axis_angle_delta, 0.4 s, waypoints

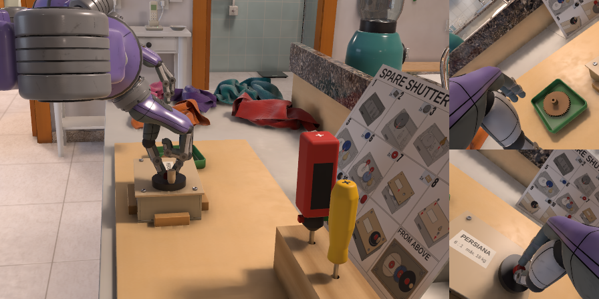R 500 -25 97, 0 0 -100, 100 0 0, 2, tips 15 34 123, 16 57 126, 7 44 70, -10 40 62. L 475 269 149, 0 0 -100, -100 1 0, 85, tips 15 3 124, 21 -96 126, 4 -97 125, -12 -98 122. Base. Camera 414 -905 445, 19 92 -33, 98 -19 3

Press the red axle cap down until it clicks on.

right position: 0.0 -0.1 -0.1; rotation: -0.65 0.76 0.01 0.5; gripper: 0.1; thumb: 0.5 3.6 -1.8; index: 0.8 -4.0 -2.5; middle: 0.0 0.0 -0.5; ring: 0.0 0.1 -0.4
left position: 0.0 -0.1 0.0; gripper: 8.4; thumb: 0.0 -0.1 0.0; index: -0.1 0.1 0.0; middle: 0.0 0.0 0.0; ring: 0.0 0.0 0.0
base: 0.0 0.0 0.0
